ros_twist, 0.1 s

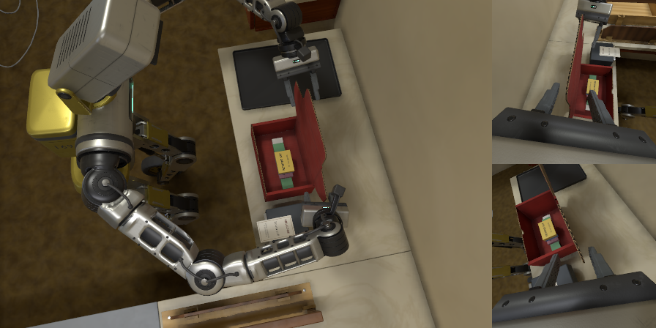R 562 -240 158, 8 63 -77, 99 -12 0, 54. L 543 4 265, 21 -69 -69, -97 -10 -20, 54. Base. Camera 354 -475 1204, 2 31 -95, 100 -9 -1

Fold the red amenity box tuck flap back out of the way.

right_twist: {linear: {x: 0.000, y: 0.000, z: 0.000}, angular: {x: 0.00, y: 0.00, z: 0.00}}
right_gripper: {position: 0.014}
left_twist: {linear: {x: 0.000, y: 0.000, z: 0.000}, angular: {x: 0.00, y: 0.00, z: 0.00}}
left_gripper: {position: 0.014}
cmd_vel: {linear: {x: 0.000, y: 0.000}, angular: {z: 0.00}}
